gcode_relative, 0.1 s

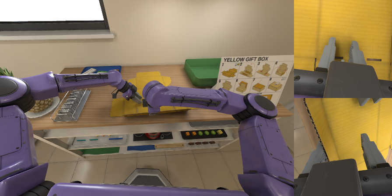R 450 -8 74, 43 6 -90, 89 13 43, 67. L 545 65 21, 4 -58 -81, -100 -6 -1, 29. Base. Head 2 48. Camera 126 2 501, 67 2 -74, 3 -100 0

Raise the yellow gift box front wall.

T1 G91 G1 X14.5 Y2.3 Z-5.3 A0.0 B0.5 C-0.1 S66.0
T2 G91 G1 X0.0 Y0.0 Z0.0 A0.0 B0.0 C0.0 S29.9
